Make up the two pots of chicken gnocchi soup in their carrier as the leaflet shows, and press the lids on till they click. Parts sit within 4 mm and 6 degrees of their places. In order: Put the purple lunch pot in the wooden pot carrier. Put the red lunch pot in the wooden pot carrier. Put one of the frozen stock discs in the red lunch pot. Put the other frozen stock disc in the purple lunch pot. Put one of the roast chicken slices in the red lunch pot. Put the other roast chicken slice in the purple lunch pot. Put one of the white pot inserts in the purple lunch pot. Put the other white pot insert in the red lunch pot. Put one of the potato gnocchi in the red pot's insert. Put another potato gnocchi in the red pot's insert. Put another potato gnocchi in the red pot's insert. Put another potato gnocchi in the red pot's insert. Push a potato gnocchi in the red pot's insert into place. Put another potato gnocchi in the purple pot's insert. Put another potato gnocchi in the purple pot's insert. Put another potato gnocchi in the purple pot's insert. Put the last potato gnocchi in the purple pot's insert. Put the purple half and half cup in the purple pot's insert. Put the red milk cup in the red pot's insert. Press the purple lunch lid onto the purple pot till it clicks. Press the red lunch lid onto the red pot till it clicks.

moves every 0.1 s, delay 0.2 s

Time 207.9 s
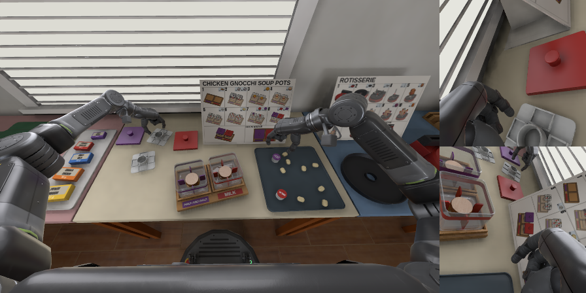C552 R560609331500600500413500550039t516509624i515583626m507544574r490540566l479539560e629586265 L427638379500600500419500442038t515490625i515417625m506456574r490459566l478461560e399573293 E499550

L501509499
hold
L500499499
hold
hold
R500500499 Lt500494500i500506500
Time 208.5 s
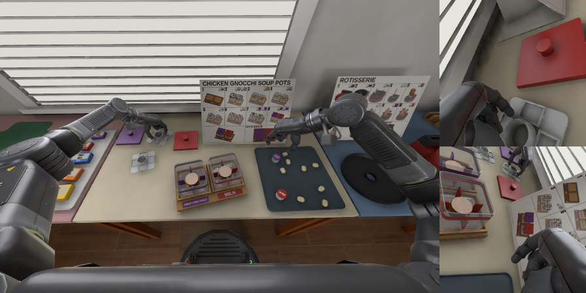C552 R560609331500600500413500550039t516509624i515583626m507544574r490540566l479539560e629586265 L427643379500600500419500442038t515490625i515417625m506456574r490459566l478461560e400575293 E499550

Lt500489500i500511500
Lt500488500i500512500
Lt500490500i500507500
Lt500497499i500505499r500500499
Lt501490497i501512497m500500497r500500497l501499498
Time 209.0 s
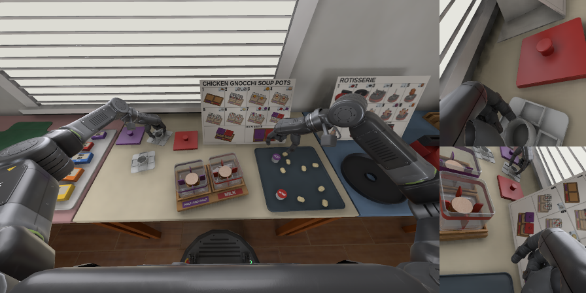C552 R560609331500600500413500550039t516509624i515583626m507544574r490540566l479539560e629586265 L427643379500600500419500442024t515480625i515426626m506456574r490459566l478461560e400575293 E499550

Lt502482495i503520494
L500497499t502480495m500500497r500500497l501499497
L501488498500502499500t502479495i502520495m500500497r500500497e497492500
L502476496501504499500m500500497r500500497l500500498
L507467489501508499500m500500497r500500497l500500498
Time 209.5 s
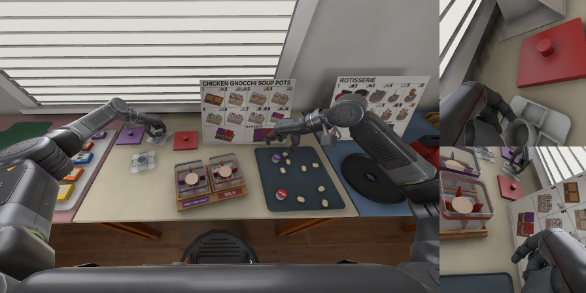C552 R560609331500600500413500550039t516509624i515583626m507544574r490540566l479539560e629586265 L427641379500600500418500443022t515479624i516429625m506456570r490459562l479460557e400574293 E499550

L514463480501513498500m500500497r500500497l500500498
L522467471501516497500
L527473463500517497500m500500497r500499497l500499498
R500499499 L530479460500517497500e484491484
L531482458500517497500m500500497l500499498
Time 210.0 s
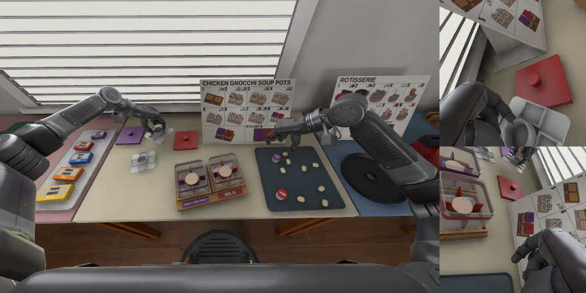C552 R561609331500600500413500550039t516509624i515583626m507544574r490540566l479539560e629586265 L435626368504600501408504462022t515479624i515429625m506456566r490459559l479460554e391568287 E499550

L532486458500517497500
L532488457500517497500m500499498r499499499l500499498
L533488457499517497500
L532487457499517497500
L533487458499517496500e498497498
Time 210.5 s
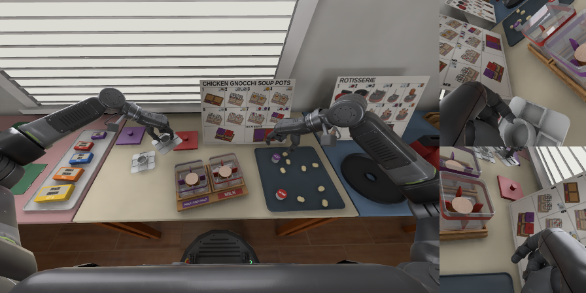C552 R560609331500600500413500550039t516509624i515583626m507544574r490540566l479539560e629586265 L452619346508600500401508492022t515479624i515429625m506455563r490458556l478458551e386566281 E499550

L532487458499517496500e499496500
L532487458499518497500
L532489458499518497500
L532491460499516497500
L529495463498515498500
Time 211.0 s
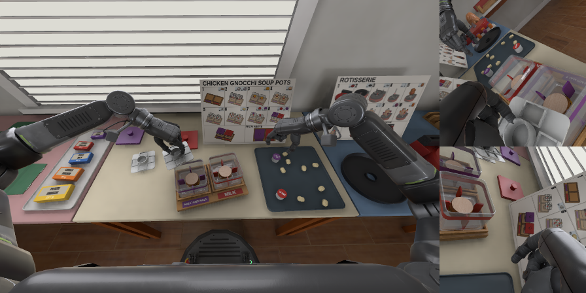C552 R560609331500600500413500550039t516509624i515583626m507544574r490540566l479539560e629586265 L468612325513599496403514522022t515479624i515429625m506455563r490458556l478458551e386565281 E499550

L522501471498512498500
L515506480499509498500
L507506489499505499500
L502502496
hold
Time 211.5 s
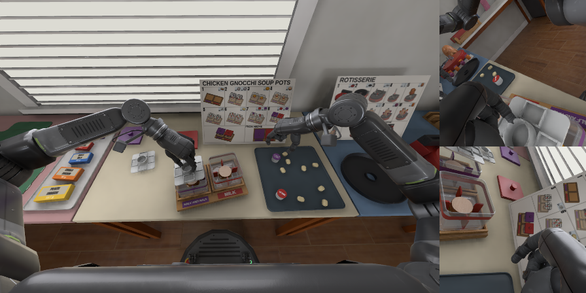C552 R560609331500600500413500550039t516509624i515583626m507544574r490540566l479539560e629586265 L479613311515599491410517540022t515479624i515429625m506455563r490458556l478458551e389568284 E499550

hold
L499503500500498500500
L499507500499496500500e497498497
L499508500e499501498
L499506501e499501499
L498504501501499501500
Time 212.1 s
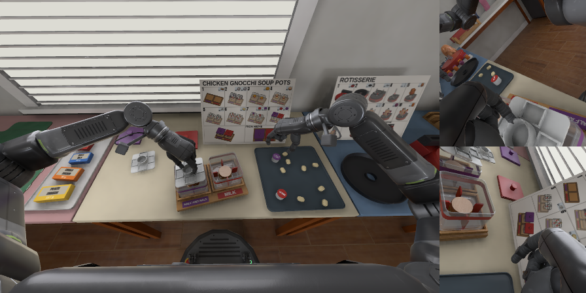C552 R560609331500600500413500550039t516509624i515583626m507544574r490540566l479539560e629586265 L478616312515598491409517537022t515479624i515429625m506455563r490458556l478458551e388568284 E499550

L497502501502500502500
L498501500503500503500
L501503498503500505500
L502504498504500507500
L503505497505500508500
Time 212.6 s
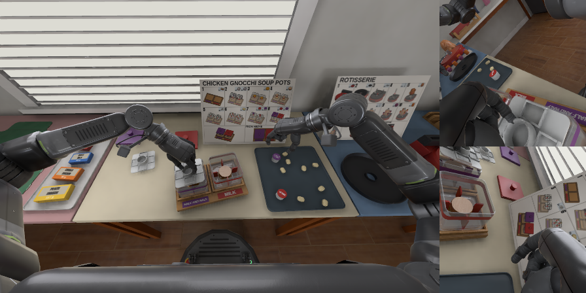C552 R560609331500600500413500550039t516509624i515583626m507544574r490540566l479539560e629586265 L478618312512599493408513537022t515479624i515429625m506455563r490458556l478458551e388568284 E499550

L503506497505500507500
L502508497503500505500
L501511499
L500514500
L500513499
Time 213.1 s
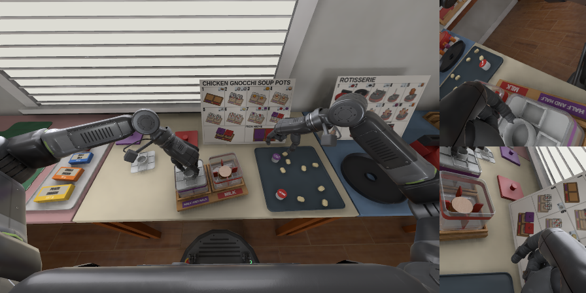C552 R560609331500600500413500550039t516509624i515583626m507544574r490540566l479539560e629586265 L479622312500600500407500537022t515479624i515429625m506455563r490458556l478458551e390567286 E499550

L500510499
L500505499
hold
hold
Lt501484497i503515497
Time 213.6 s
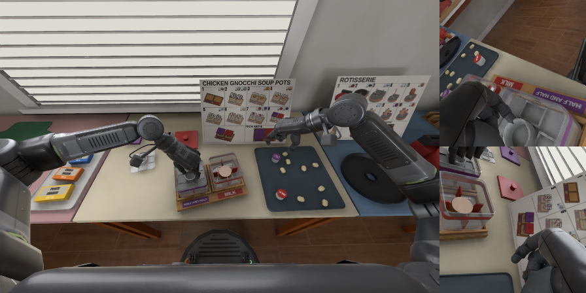C552 R560609331500600500413500550039t516509624i515583626m507544574r490540566l479539560e629586265 L479627312500600500407500537022t515479624i515429625m506455563r490458556l478458551e391569286 E499550

Lt500495499i501505499
Lt500501500i500499500
Lt500501500i499499500
Lt500502500i499499500
L499497499t500502500i500498500
L499484499t500506500i500494500m500500502r500501501l500501501
L499470500500499500500i500493500m500501506r500501504
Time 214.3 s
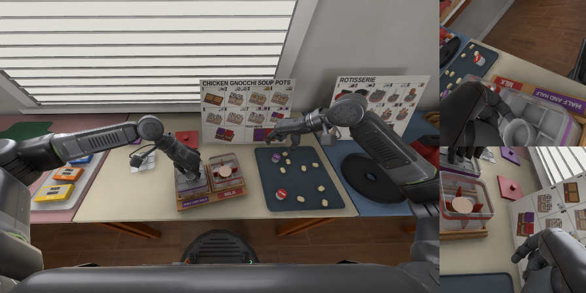C552 R560609331500600500413500550039t516509624i515583626m507544574r490540566l479539560e629586265 L479627312500600500407500537026t515482624i514427625m506455563r490458556l478458551e391569286 E499550

L495462503500492500500t500504500i500495500m500502507l501502505e493480496
L490463508500484500500m500501507r500501507l501501504
L481473515500481500500m500500506l501502504
L473485522500480500500r500501505l501502503
L469496526500479500500r500500502l501501503
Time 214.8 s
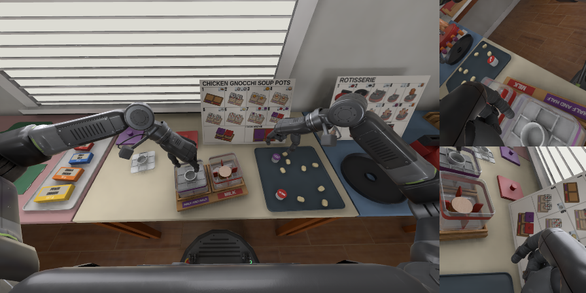C552 R560609331500600500413500550039t516509624i515583626m507544574r490540566l479539560e629586265 L476612314500600500403500523034t514487624i515420625m506457571r490459562l478460555e386562282 E499550

L468503526500479500500m500500501r500500502
L468507524500480500500
L467509523500480500500l500499501
L466509521500480500500
L465509518501480500500e491497483
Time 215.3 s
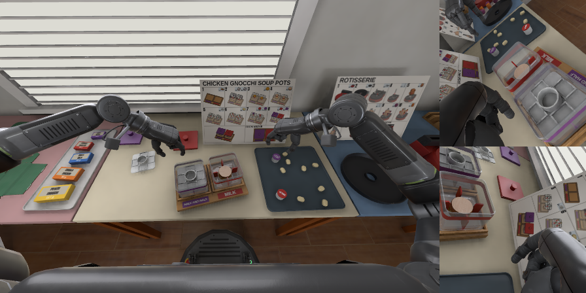C552 R560609331500600500413500550039t516509624i515583626m507544574r490540566l479539560e629586265 L460612327501600500401501487034t514487624i515420625m506457574r490460566l479462559e380561273 E499550

L463509516501480500500e490495481
L462509513501480501500
L461509510500480501500
L461509508500480500500
L461510506500480500500
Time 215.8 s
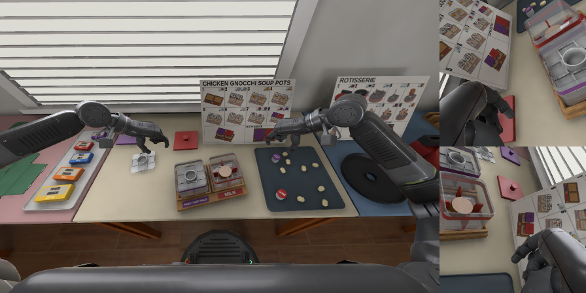C552 R560609331500600500413500550039t516509624i515583626m507544574r490540566l479539560e629586265 L441617336500600500412500452034t514487624i515420625m506457574r490460566l479461559e375560263 E499550

L461513505500479500500
L465518505500479500500
L469522504501480501500
L479525503501483501500
L488524502500486500500
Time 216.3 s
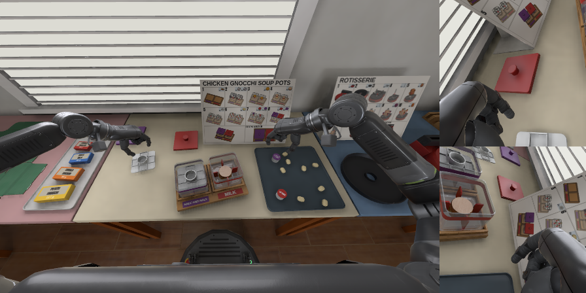C552 R561609331500600500413500550039t516509624i515583626m507544574r490540566l479539560e629586265 L422625340501600500435501424034t514487624i515420625m506457574r490460566l479461559e372560254 E499550

L496515501500491500500
L499506499
hold
hold
hold
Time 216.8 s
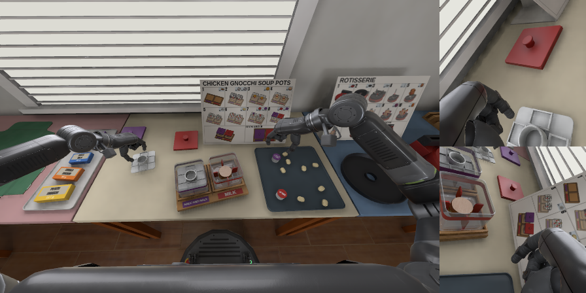C552 R561609331500600500413500550039t516509624i515583626m507544574r490540566l479539560e629586265 L417633340501600500450501414034t514487624i515420625m506457574r490460566l479461559e371561253 E499550

L500510500t501503500i501497500
L500521500
L500524500500501501500i500497500
L501518500
L501510499
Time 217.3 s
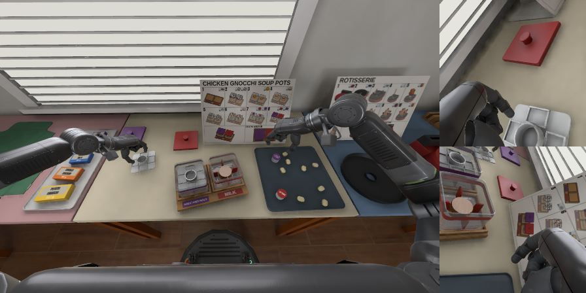C552 R560609331500600500413500550039t516509624i515583626m507544574r490540566l479539560e629586265 L417639340500600500449500414038t515489624i515417625m506457574r490460566l479461559e372563255 E499550

L500503499500500500500
hold
hold
Lt500496500i500503500
Lt500490500i500509500
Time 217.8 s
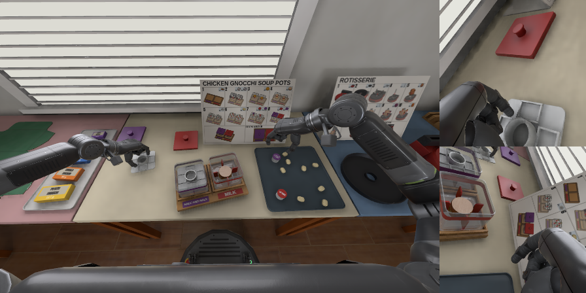C552 R560609331500600500413500550039t516509624i515583626m507544574r490540566l479539560e629586265 L417643340500600500449500414038t515490624i515417625m506457574r490460566l479461559e372564256 E499550

Lt499487500i500513500
Lt500489500i500512500
Lt500499500i500502500
Lt501492498i502509498m500500498r500500498l500500499
Lt502484497i503517496m500500497r500500497l500500497
L500497500t502480495i503519495m500500497
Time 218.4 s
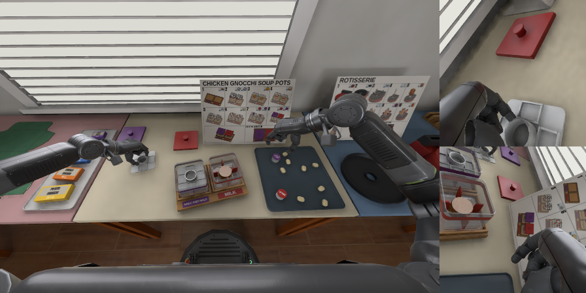C552 R560609331500600500413500550039t516509624i515583626m507544574r490540566l479539560e629586265 L417643340500600500449500414024t515481624i515426625m506457574r490460566l479461559e372564256 E499550

L501487500t502478495i502521495m500500497r500500497l501499497
L502474499m500500497r500500497l501499498
L506460498501500499500t501486497i501514497m500500497l501499498
L513452497502500499500t501491499i501509499m500500497r500500497l500500498e496485491
L524452494502500499500m500500497l500500498
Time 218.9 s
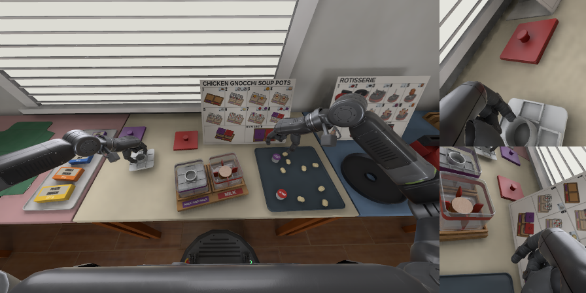C552 R561609331500600500413500550039t516509624i515583626m507544574r490540566l479539560e629586265 L418634340500600501449501414022t515479624i515428625m506456568r490460561l479460555e372562253 E499550

L534457492502500499500m500500497r500499497l500500498
L543468490502500498500t501489498i501512498m500500497r500499497l500499498
L551477489502500498500t501486497i501514497m500499498
L554487488502500499500t501488498i501511498m500499498r500499498l500499499
L556492488502500499500t501486497i502513497l500499499
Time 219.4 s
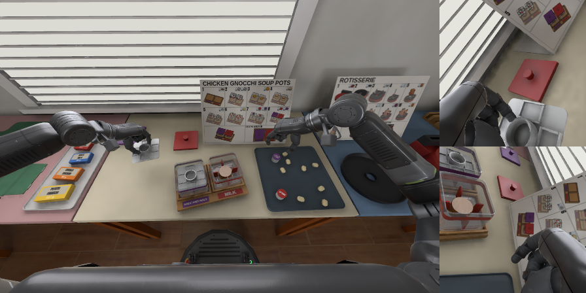C552 R560609331500600500413500550039t516509624i515583626m507544574r490540566l479539560e629586265 L436615336503600505449506414023t515480624i515427626m506456564r490459557l478459552e371558254 E499550

L556495488502500498500t501484497i502516496m500499499r500499499
L556496487502501498500t501482496i502518495r500498499e516506535
L557496487502501499500t501484497i502515497
L556495487502500499500t501482496i502517496
L556495487502500498500t502480495i503519495
